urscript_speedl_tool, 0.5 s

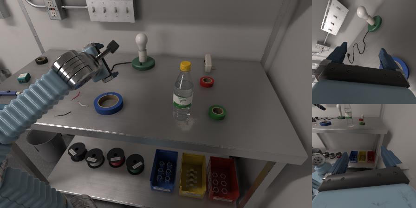R 162 410 -83, 12 21 97, 98 -17 -9, 94. L -182 303 589, 9 38 92, 42 83 -38, 94. Camera 1382, -2 65 76, 100 3 0

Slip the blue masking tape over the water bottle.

speedl(in_tool([0.000, 0.000, 0.000, 0.00, 0.00, 0.00]), a=5) # right
rq_move(0) # right
speedl(in_tool([-0.067, 0.104, 0.003, -0.78, -0.36, 0.60]), a=5) # left
rq_move(0) # left
